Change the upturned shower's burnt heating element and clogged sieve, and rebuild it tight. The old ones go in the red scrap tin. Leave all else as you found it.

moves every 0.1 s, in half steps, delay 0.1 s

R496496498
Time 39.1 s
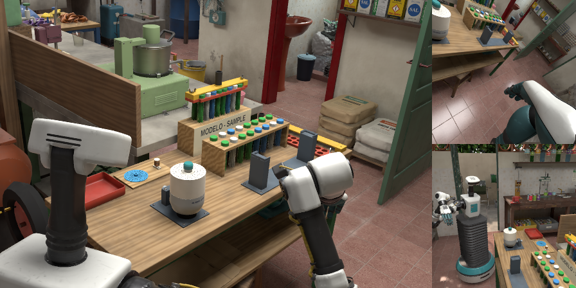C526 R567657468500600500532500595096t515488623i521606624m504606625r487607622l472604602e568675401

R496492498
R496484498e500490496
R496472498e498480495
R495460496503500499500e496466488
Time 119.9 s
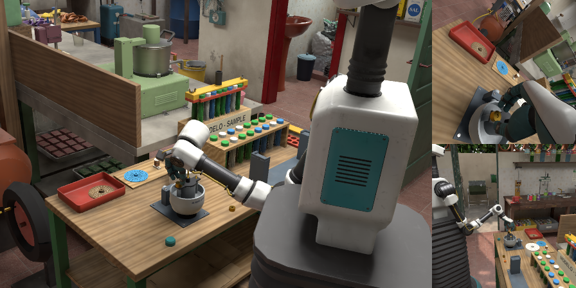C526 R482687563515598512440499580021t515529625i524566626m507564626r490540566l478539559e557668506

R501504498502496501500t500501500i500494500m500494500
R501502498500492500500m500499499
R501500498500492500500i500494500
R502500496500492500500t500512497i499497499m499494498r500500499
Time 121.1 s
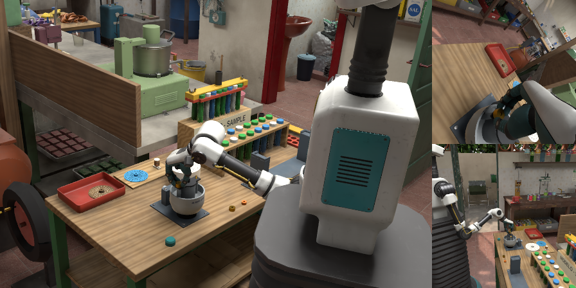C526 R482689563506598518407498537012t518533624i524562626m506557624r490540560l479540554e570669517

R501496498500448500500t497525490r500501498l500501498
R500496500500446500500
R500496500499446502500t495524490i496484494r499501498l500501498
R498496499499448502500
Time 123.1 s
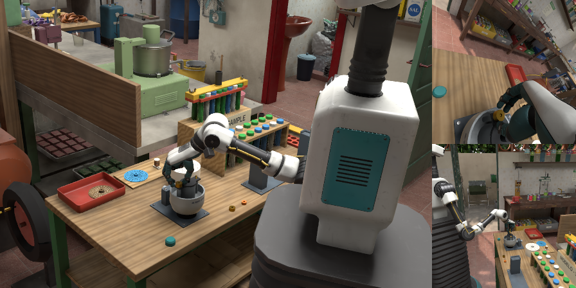C526 R481688564499600509400499504024t510527624i526566625m507566626r490542557l478541551e579662535

R466498525487516501500t504499501m500501500r500499506l501499505
R465498507496506500500i499499500
R466496482i500499500r500499505l500500503
R479496467t503502500r500500502
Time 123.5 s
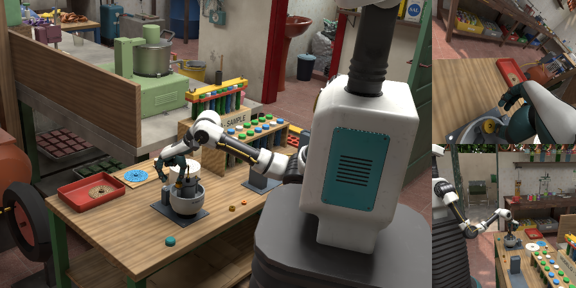C526 R475688567500600500401500516031t513523625i524569625m506569625r490541563l479540557e571661535

R493496458t504502500r500500502l500500502
R514498460t506500500
R531498472
R538498492t503496500
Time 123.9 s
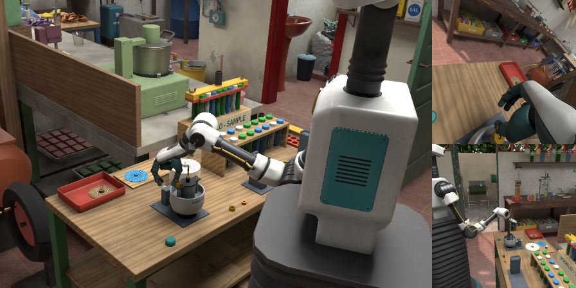C526 R474688561499600500401499516025t516529624i524569625m506569625r490541566l478539559e568663530

R536498513t500495501
R523498527t498496501
R507498535t495496501
R488498534t493498500
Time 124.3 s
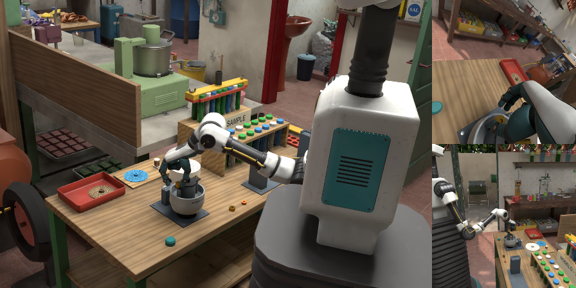C526 R480688563499600500401499516031t521523625i524569625m506569625r490541566l478539559e576662534

R470496525t493502499
R461496505t495505499
R464498483t498505499
R477496467t500504500
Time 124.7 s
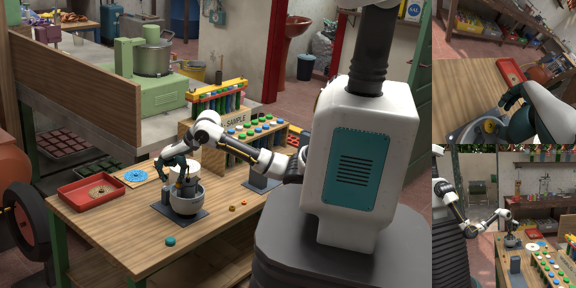C526 R475688567500600500401500516031t512523624i524569625m506569625r490541566l478539559e571661535

R495496459t503503500
R515498463t504501500
R530498474t505498501
R537498494t503496501
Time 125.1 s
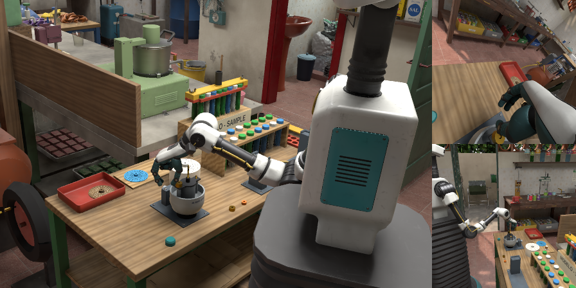C526 R474688561499600500401499516022t513531623i524569625m506569625r490541566l478539559e568663530

R536498513t502492502
R527498529500500500500t499490502
R511498537t495490502
R493500538t491492501
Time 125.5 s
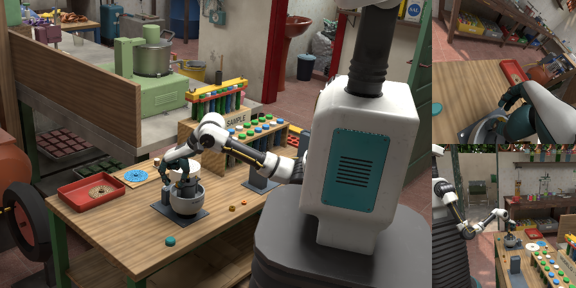C526 R479688563499600500401499516029t524525625i524569625m506569625r490541566l478539559e575662533

R472498525t490499499
R463498506t493504499
R466496484t498504499
R478496469t500504499
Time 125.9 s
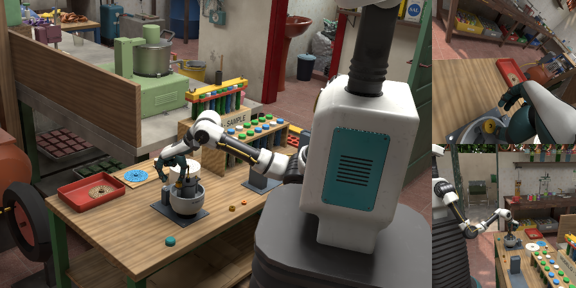C526 R474688567499600500401499516033t510521624i524569625m506569625r490541566l478539559e569661534

R495494459t504505500
R514498460t506502500
R531498472t507499501
R538500492t506495501
